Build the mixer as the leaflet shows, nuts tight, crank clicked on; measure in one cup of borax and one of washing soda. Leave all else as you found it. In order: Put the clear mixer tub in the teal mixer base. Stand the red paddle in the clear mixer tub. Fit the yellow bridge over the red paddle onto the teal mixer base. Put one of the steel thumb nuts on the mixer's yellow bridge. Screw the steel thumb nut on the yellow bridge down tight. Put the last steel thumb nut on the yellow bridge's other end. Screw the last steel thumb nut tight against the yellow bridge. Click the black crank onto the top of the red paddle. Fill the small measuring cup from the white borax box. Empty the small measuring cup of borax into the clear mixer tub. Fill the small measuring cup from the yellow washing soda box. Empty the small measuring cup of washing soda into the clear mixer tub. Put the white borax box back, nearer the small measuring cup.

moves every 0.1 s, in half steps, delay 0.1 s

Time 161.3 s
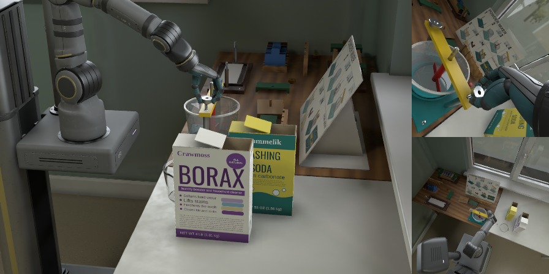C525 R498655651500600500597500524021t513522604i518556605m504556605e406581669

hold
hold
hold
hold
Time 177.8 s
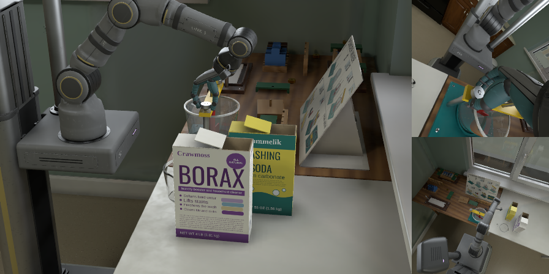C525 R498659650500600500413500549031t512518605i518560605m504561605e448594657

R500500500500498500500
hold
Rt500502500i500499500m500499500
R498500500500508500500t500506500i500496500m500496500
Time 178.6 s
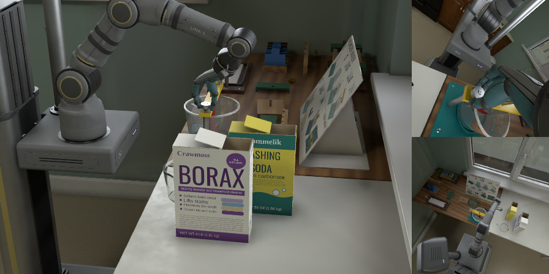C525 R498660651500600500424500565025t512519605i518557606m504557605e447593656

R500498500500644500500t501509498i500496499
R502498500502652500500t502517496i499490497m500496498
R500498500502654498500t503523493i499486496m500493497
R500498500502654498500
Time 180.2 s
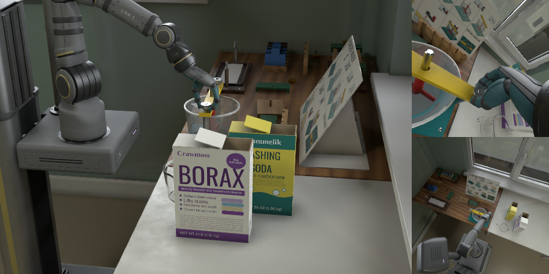C525 R498660651500600501583501444021t511523604i517557606m503557605e404583682

R503498497498646502500e586538602
R503496495498652500500
R503498497498654500500
R501498496500654500500
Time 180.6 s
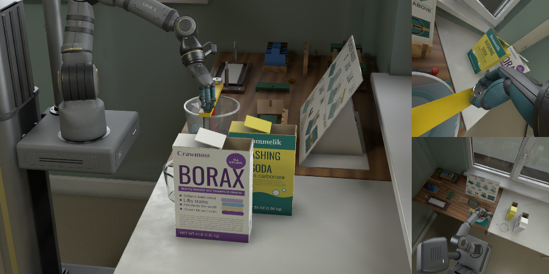C525 R498660651500600500519500402021t512522605i517556606m503556605e418590698

R501498496500654500500
R501498496502654500500
R499498496502654500500
R499498496502652500500
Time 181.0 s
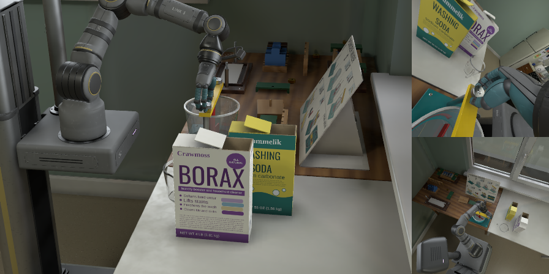C525 R498660651501600500441500419021t512522604i517556606m503556605e440602704

R499498496502624500500e595550460
R498498498502580502500
hold
hold
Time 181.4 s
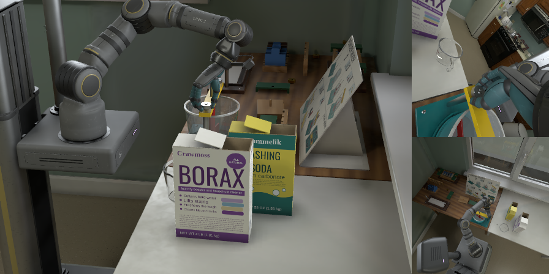C525 R498660651500600500408500461021t511522604i517556605m503555605e452609699

hold
R500496498
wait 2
R498496498500498498500t504519494
R498496498500490498500t502509498i500493498m500497499
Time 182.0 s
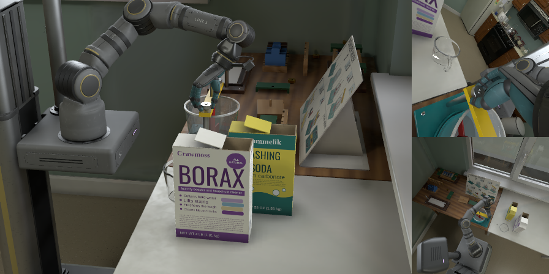C525 R498660651499600500407499463021t511522604i517556606m503555605e452609698

R498496498500474498500t499500500i500501500m500501500
R498498500500438500500t500499500
R498498500500398500500t500499500i500502500m500502500
R500498500500368500500t500499500i500502500m500502500e391438528
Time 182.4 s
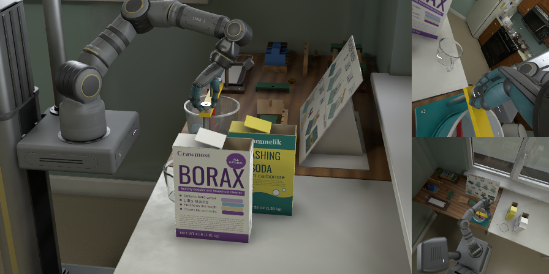C525 R498660651500600500412500453025t511520605i517558606m503557605e450608700

R500498500500352500500t500498500i500503500m500503500
R500498500500348500500t499498499
R500498500498346500500t499498499
R502500502498346500500t500499500
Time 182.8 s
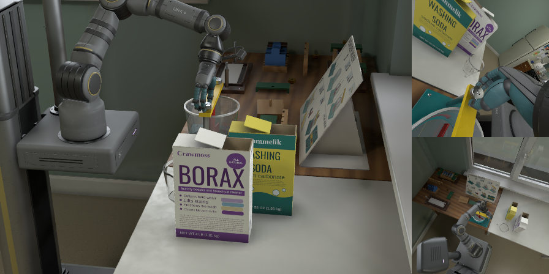C525 R498659651500600501475501403031t511517604i517561606m503560605e427594702

R502502502498346500500t501500500
R502504502500346502500t501501500
R499506504500348502500
R500506502500358500500t501501500
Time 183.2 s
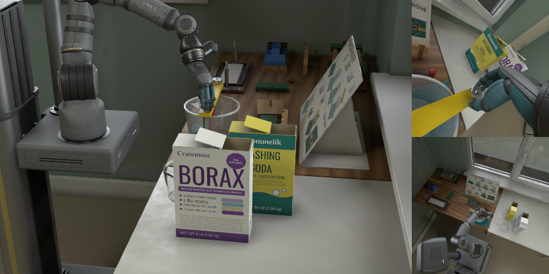C525 R498659651500600500545500411031t512517604i517561606m503560605e412586692

R500504500500368500500
R500502498498378498500
R501502496498384498500
R501502496498386498500m501500500
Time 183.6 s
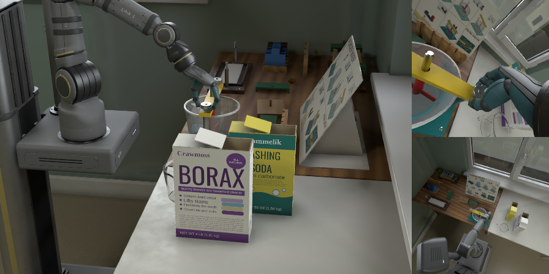C525 R497659652499600501593501464031t513518604i517561606m503560605e403582676

R501500496498378500500i500499500m501500500
R500498498498364500500
R501498496500354498500
R501498496501348496500
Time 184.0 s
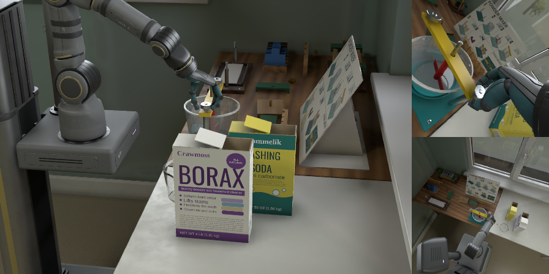C525 R497660651498600499593502536031t513518604i517561606m504561605e410581664

R501498496503346497500
R501498496503346497500
R501500496502346498500
R500500498502346500500
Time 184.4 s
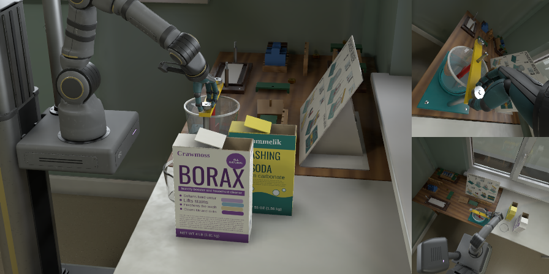C525 R497660651500600499547501588031t513518604i517561606m504561605e424583661

R500500498500346500500
R498500498500346502500
R500500498500348502500
R500500498502350502500
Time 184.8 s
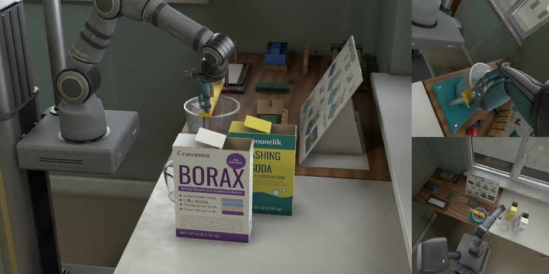C525 R497660651501600499458501591031t513518604i517561606m504561605e444591658

R502498498502380502500
R500498498502424500500
hold
hold
